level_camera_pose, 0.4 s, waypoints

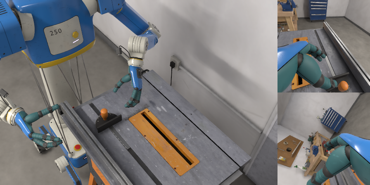R -257 817 606, 98 -12 14, 17 23 -96, 96, tips 15 -12 123, 21 106 124, 4 106 125. L -61 967 852, -61 73 -30, -60 -18 78, 71, tips 15 -4 124, 21 -89 126, 4 -90 126. Camera 1119, 1 74 67, 100 -1 0
R436704402598488514517523404096t500500500i500500500m500500500 L485742463439573470440482578071t500500500i500500500m500500500

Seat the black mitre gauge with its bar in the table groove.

done
